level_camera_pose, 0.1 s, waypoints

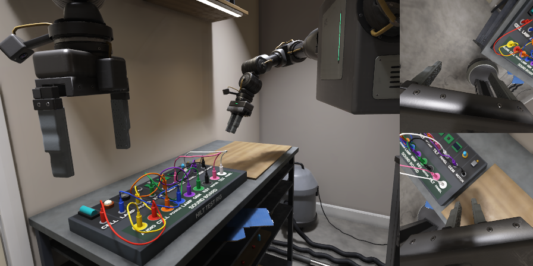R 118 190 1027, -44 87 -23, -45 1 89, 24. L -137 79 321, 0 100 0, 25 0 97, 110. Base. Camera 364, -1 19 98, 100 5 0
R529548507456587477455501589024 L466520330500600500525500597110 B500500500

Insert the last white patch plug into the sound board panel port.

R528547516459589482461500592024
